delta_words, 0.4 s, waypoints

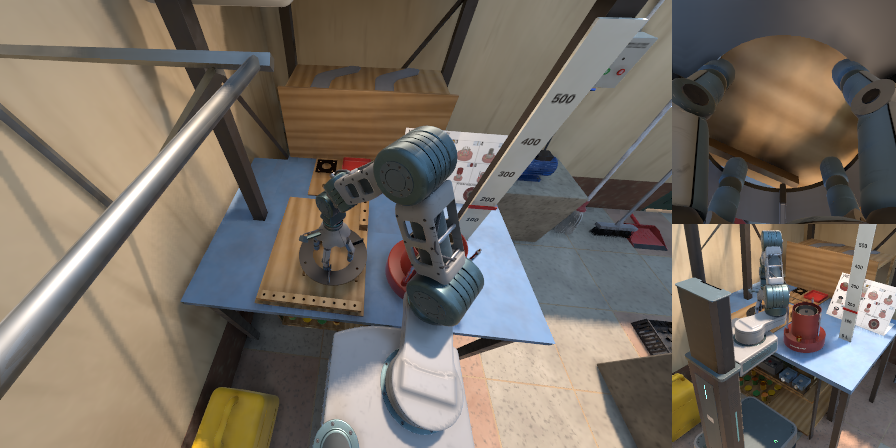R -10 713 422, -1 100 0, 37 0 93, 108, tips 0 -64 166, 64 0 166, 0 62 166, -63 0 166. Base. Head 7 53. Camera 793, 0 80 61, 100 0 0

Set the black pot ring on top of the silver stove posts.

R right 48 up 106 near 7 ccw 2 open 53t500439471i570500462m500571461r429500462 B500500500
